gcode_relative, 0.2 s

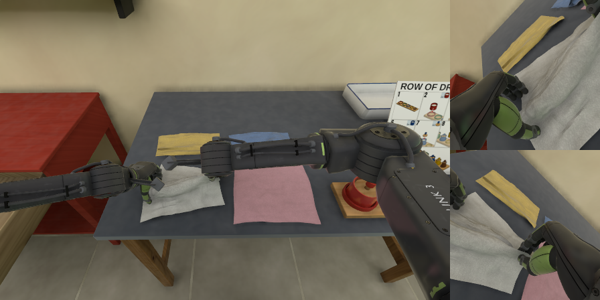R 476 40 71, 0 1 -100, 100 7 0, 1, tips 15 41 123, 21 55 126, 4 59 125, -12 50 122, -27 53 109. L 473 227 15, 4 -1 -100, -99 11 -4, 64, tips 14 -1 124, 21 -80 125, 4 -80 125, -12 -81 122, -28 -77 109. Base. Head 0 46. Camera 101 1 575, 69 0 -72, 0 -100 0

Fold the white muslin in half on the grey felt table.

T1 G91 G1 X0.2 Y-0.2 Z-0.7 A0.0 B0.0 C0.0 S0.0
T2 G91 G1 X0.9 Y-1.0 Z0.3 A0.0 B-0.6 C-0.2 S55.2
T2 M100 (thumb) -0.1 -7.5 0.9
T2 M100 (index) 0.0 -3.2 0.8
T2 M100 (middle) 0.0 -5.8 0.0
T2 M100 (ring) 0.0 -0.1 0.0
T2 M100 (little) 0.0 -0.6 0.0
